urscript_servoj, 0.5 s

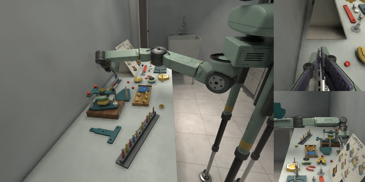R joints 32 101 -101 49 -123 98 99, 912 -282 111, 5 -75 -66, -100 -7 0, 6. Torso joints 593. Base. Camera 427 691 503, 26 -84 -48, -96 -27 -5
servoj([0.5647, 1.7541, -1.7582, 0.8568, -2.1515, 1.7150, 1.7209])
rq_move(243)
set_torso([0.593])
set_base([0.000, 0.000, 0.0000])

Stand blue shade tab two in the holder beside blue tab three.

servoj([0.5680, 1.7477, -1.7599, 0.8643, -2.1528, 1.7125, 1.7284])
rq_move(254)
set_base([0.000, 0.000, -0.0001])
